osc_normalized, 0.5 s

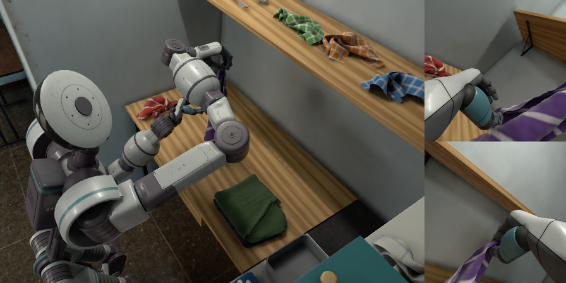R 765 158 1381, 56 -13 -82, 79 -19 58, 0, tips 21 51 152, 29 68 154, 6 67 154. L 717 247 1118, 95 -27 -17, -28 -96 -1, 34, tips 21 -31 153, 30 -85 155, 6 -85 155. Base. Camera 16 -878 2212, 40 58 -71, 84 -54 2

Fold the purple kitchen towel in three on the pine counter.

[0.000, 0.000, 0.000, 0.000, 0.000, 0.000, 1.00, 0.000, 0.000, 0.000, 0.000, 0.000, 0.000, 0.000, 0.000, 0.000, 0.042, -0.024, 0.000, 0.000, 0.000, 0.000, 0.42, 0.000, 0.000, 0.000, 0.000, 0.000, 0.000, 0.000, 0.000, 0.000, 0.000, 0.000, 0.000]
